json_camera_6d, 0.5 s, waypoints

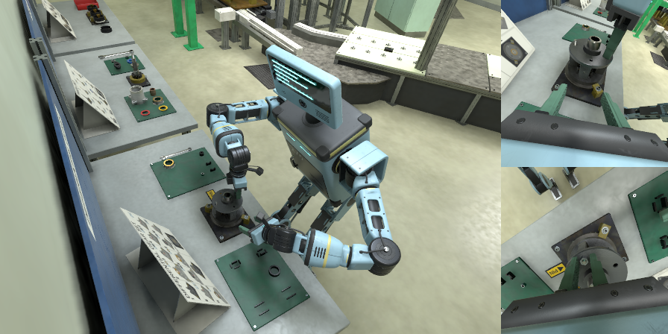R -54 111 1335, -5 73 68, 24 67 -70, 21. L -4 218 1236, -56 -11 82, 78 -41 48, 64. Base. Camera 1134, 5 -72 -69
{"right": {"position": [-0.054, 0.111, 1.335], "rotation": [0.969, -0.130, 0.209, 0.241, 0.673, -0.699], "gripper": 0.021}, "left": {"position": [-0.004, 0.218, 1.236], "rotation": [-0.278, -0.907, -0.316, 0.779, -0.406, 0.478], "gripper": 0.064}, "base": [0.000, 0.000, 0.000]}

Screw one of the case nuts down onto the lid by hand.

{"right": {"position": [-0.052, 0.112, 1.334], "rotation": [0.268, -0.652, 0.710, 0.962, 0.220, -0.161], "gripper": 0.021}, "left": {"position": [-0.004, 0.219, 1.236], "rotation": [-0.278, -0.907, -0.316, 0.779, -0.406, 0.478], "gripper": 0.064}, "base": [0.000, 0.000, 0.000]}
